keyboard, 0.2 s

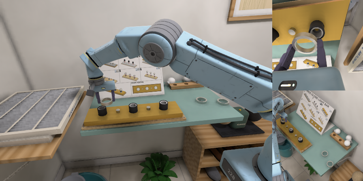R -189 324 583, 0 100 -1, -98 0 -18, 56. Camera 432, -3 43 90, 100 6 0

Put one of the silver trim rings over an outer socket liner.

> a18 f6 s8 x10
